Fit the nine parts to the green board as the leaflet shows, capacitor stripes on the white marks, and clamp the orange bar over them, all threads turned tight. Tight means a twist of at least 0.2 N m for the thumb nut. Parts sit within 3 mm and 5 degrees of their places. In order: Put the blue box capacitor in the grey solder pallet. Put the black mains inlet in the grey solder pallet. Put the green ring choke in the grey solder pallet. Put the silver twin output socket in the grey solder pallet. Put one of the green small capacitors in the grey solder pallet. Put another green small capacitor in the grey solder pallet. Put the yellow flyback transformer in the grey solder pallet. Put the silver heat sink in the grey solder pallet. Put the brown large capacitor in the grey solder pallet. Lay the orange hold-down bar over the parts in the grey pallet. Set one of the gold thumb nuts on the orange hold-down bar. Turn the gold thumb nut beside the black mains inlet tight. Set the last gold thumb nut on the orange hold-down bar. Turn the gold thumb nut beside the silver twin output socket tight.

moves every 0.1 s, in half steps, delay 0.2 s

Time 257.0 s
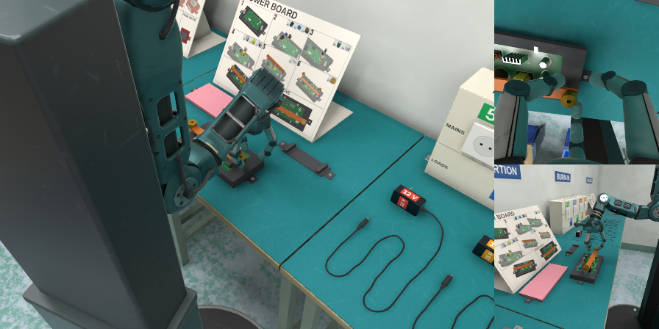C545 R498670430499600499540500409046t500473652i525514653m467519654e466621361

R467500472m503498499
R485498454
R497502446m499501500
R496502460i492495497
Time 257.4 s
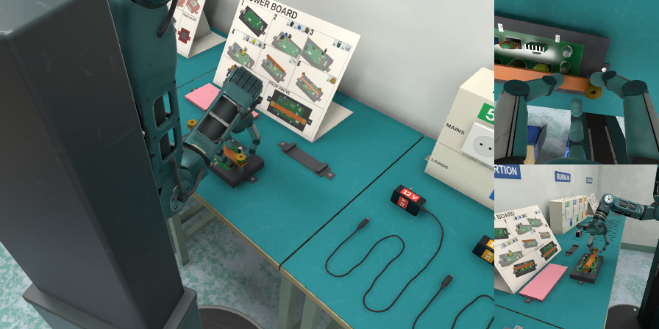C545 R490670429501600501540500409044t500471652i531518654m476514652e462620355

Ri492495497
R498500501i498499499
hold
Ri501501501
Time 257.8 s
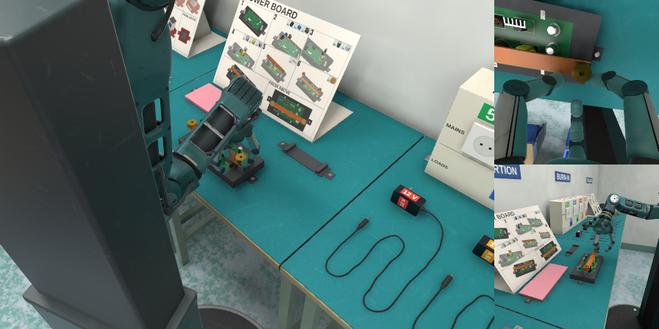C545 R490670422500600501540500408040t500471652i524514652m475514652e460619352

hold
R511500495i501501501
R526500485
R540500490
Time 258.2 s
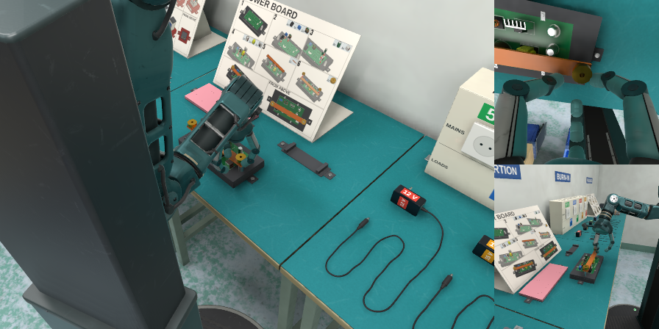C545 R490670422500600500540500408040t500471652i525514653m475514652e460619352

R546500505
R546500523
R537502536t500508498
R515502541t500509498
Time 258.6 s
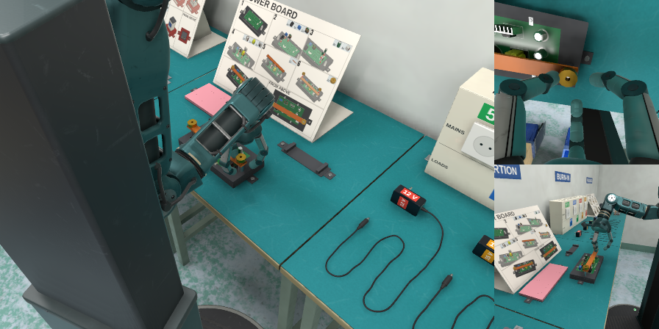C545 R497670422499600501541501409046t500464654i525515653m475514652e462620358

R489500543t500503499
R466500531t500500501
R451498523t500498500m505497499
R450500506t500499500m509495498
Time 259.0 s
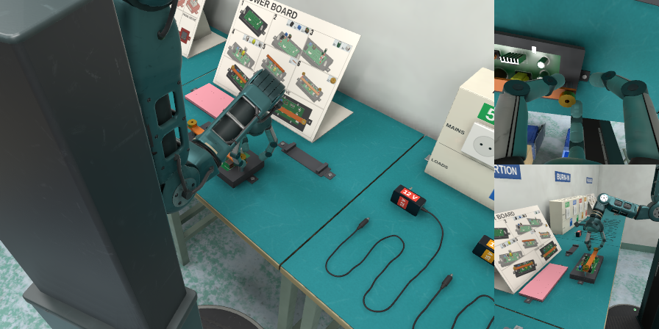C545 R499670429499600499540500409045t500473652i525515653m468518654e466621362

R461502483
R476500463m502499500
R491500449m500500501
R507502446i493496498m499500500
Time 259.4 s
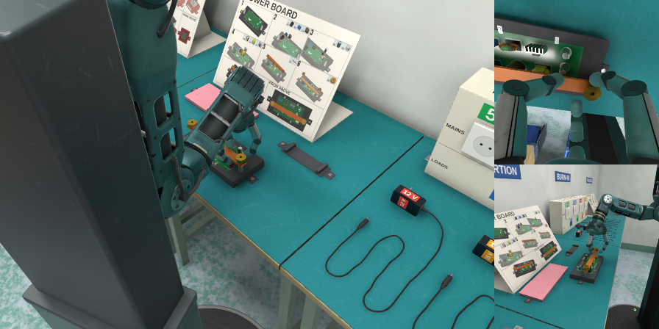C545 R491670430501600501540500408043t500471652i528516654m476514652e463620355

R525500459i491495497
R538500482i496498499
R547502506
R548502526i501501500
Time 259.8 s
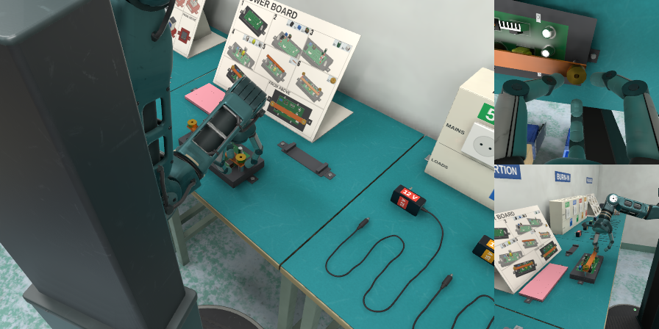C545 R493670420500600501540501408040t500471652i524514652m475514652e459620354

R543502539
R517502541t500508498
R488500541t500503499
R464498532t500500501
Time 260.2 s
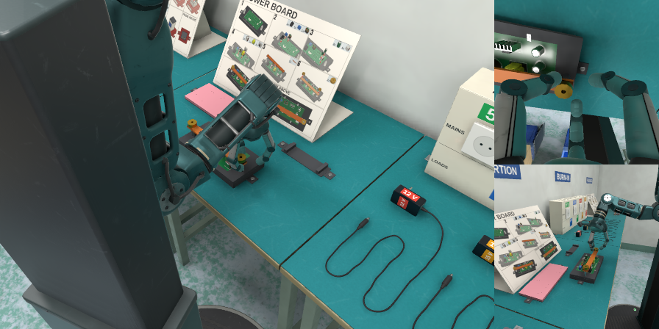C545 R501671426500600500540500408041t500471652i525514652m475514652e465621361

R450498526t500499501
R451500508m509495498
R460500481
R478500462m501499500
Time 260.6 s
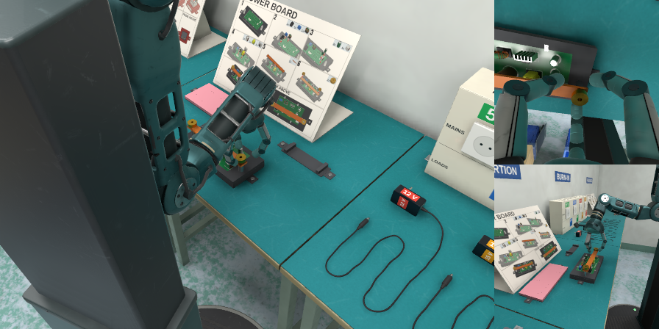C545 R494670431500600500540500408042t500471653i525514652m473516653e465621359

R493500448
R507502446i494496499
R522500458i492495498
R539500484i496498499
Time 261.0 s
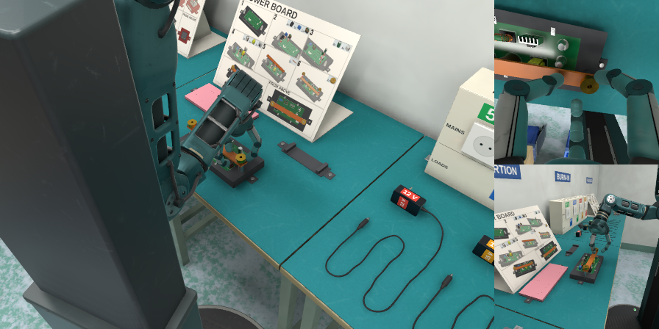C545 R491670424500600500540500409044t500471653i530517653m476514652e460620353

R547502506i499500500
R548502526t500502499
R542502538t500508498
R518500542t500508497
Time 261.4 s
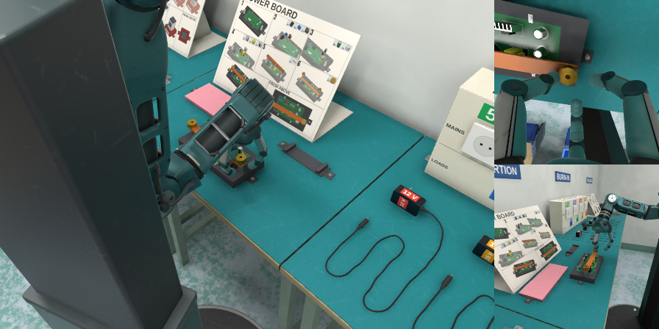C545 R497670422499600501541501409045t500464654i524514652m476514652e462620358

R489498543t500502499
R464498532
R449498524t500499501
R451500508m509495498
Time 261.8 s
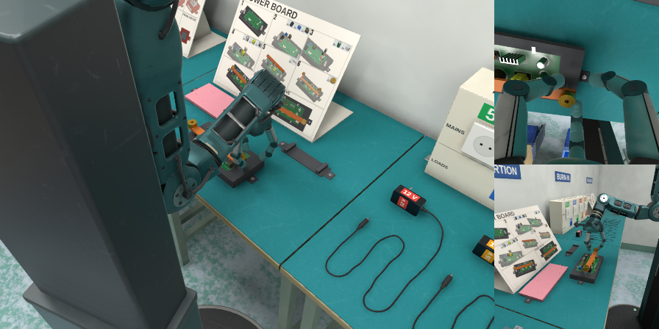C545 R499671429499600499540500409045t500472652i525514652m468518654e466621362

R461502483
R478500462m501499500
R493500448
R507502444
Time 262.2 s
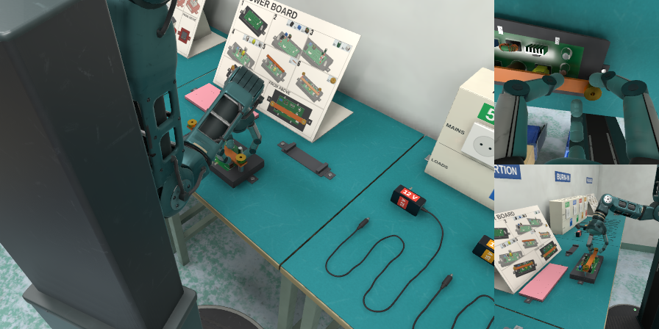C545 R491670430501600501540500408042t500472653i528516653m476514652e463620355

R522500458i492495498
R538500482i496498499
R547502506i499500500
R549502528
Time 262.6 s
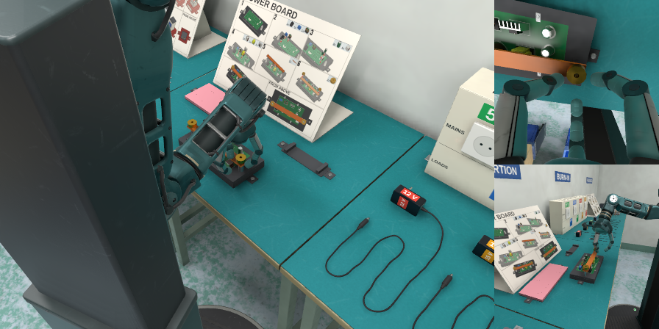C545 R493670420500600501540501408040t500471653i525514652m476514653e459620354

R543500539t500507498
R524500533t500508498
Rt500502499
R497498504
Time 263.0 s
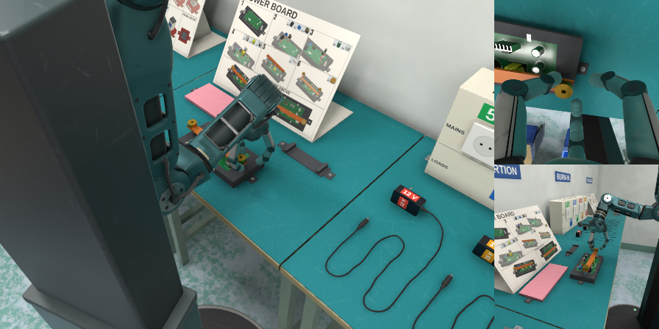C545 R501670426500600500540500409040t500471653i524514653m476514653e465621361

Rt500499500
hold
hold
R503502501
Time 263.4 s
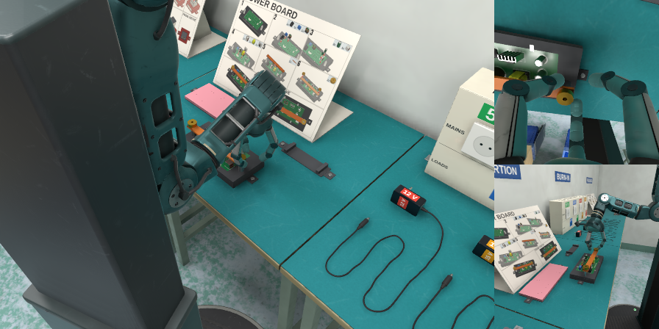C545 R501670427500600500540500408040t500472652i524514653m476514653e465621361

R503502501
hold
R501500502
hold
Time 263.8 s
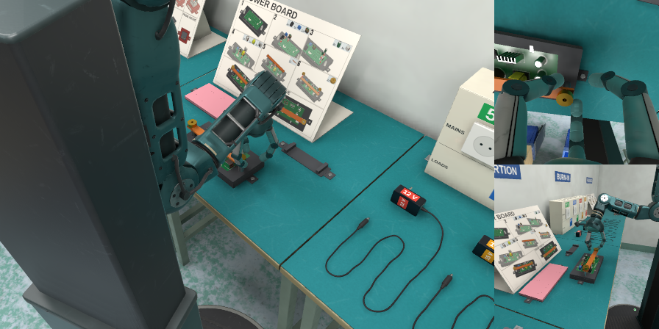C545 R502671427500600500540500408040t500471652i524514653m475514653e466621361

hold
R488500517
R474500530
R458498529
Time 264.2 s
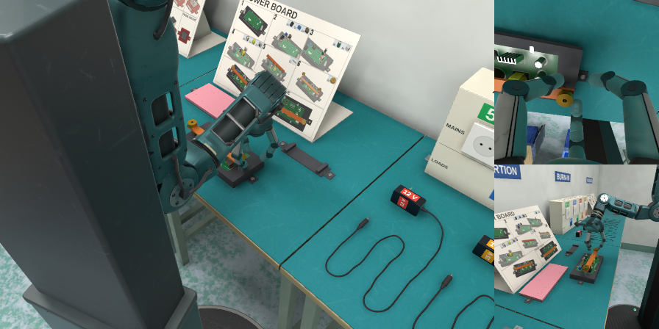C545 R501671427500600500540500408040t500471652i524514653m475515653e466621362

R438500523m504498499
R447500501m509495497
R461500474
R486500456m501499500
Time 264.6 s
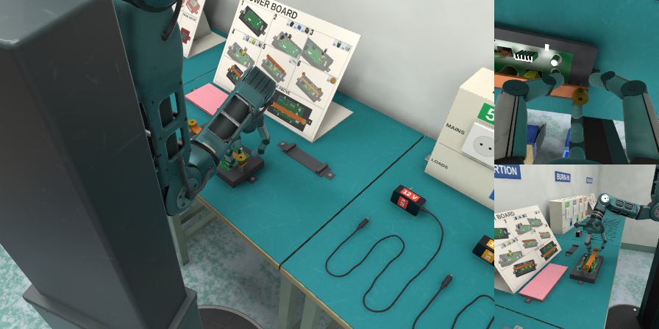C545 R493670431500600500541500409041t500471652i524514653m473515653e465621358

R502502444
R518502449i492495498m499501501
R532500469i493496498
R541500494i498499499
